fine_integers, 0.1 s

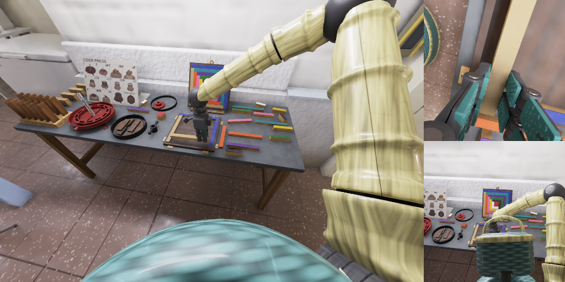R 687 -37 781, -2 -4 -100, 95 -31 0, 21. Base. Camera 130 -10 1347, 68 -9 -73, -13 -99 0
68726,-3717,78075,25266,18296,-572,2081,0,0,0

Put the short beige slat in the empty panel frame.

69021,-3172,77051,25299,18302,-421,1314,2,1,3
